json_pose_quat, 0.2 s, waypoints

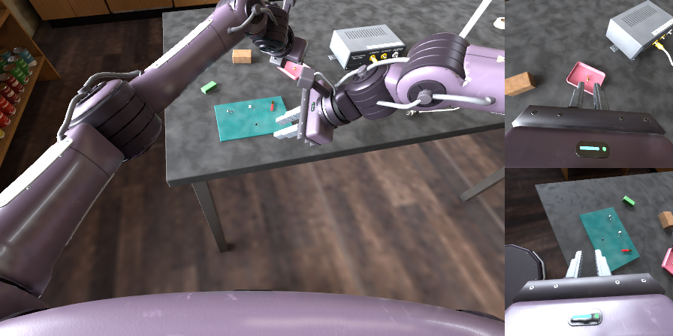R 500 -64 74, 31 60 -73, 95 -15 28, 24. L 759 -107 74, 63 -34 -70, -48 -87 -1, 17. Camera 126 -2 483, 55 0 -84, 0 -100 0
{"right": {"position": [0.500, -0.064, 0.074], "rotation": [0.119, -0.675, -0.641, -0.346], "gripper": 0.024}, "left": {"position": [0.759, -0.107, 0.074], "rotation": [0.094, 0.892, -0.232, 0.377], "gripper": 0.017}}

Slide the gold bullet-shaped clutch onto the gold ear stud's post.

{"left": {"position": [0.756, -0.106, 0.076], "rotation": [0.092, 0.896, -0.232, 0.368]}}
